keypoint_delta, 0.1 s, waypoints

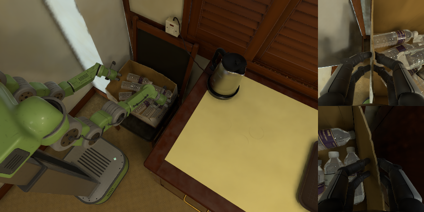R 44 1235 618, 51 86 8, 70 -36 -62, 0, tips 18 -8 144, 18 6 146, -18 7 146, -18 -8 146. L -327 1234 857, 28 87 42, 84 0 -54, 0, tips 18 8 146, 18 -5 145, -18 -5 145, -18 8 146. Camera 1831, -1 90 44, 100 1 0

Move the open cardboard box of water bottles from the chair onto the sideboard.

R501475501501500500500500500t500528482i500460468m500459467r500541469 L499475501504501498497501502t500469479i500539469m500539469r500458468
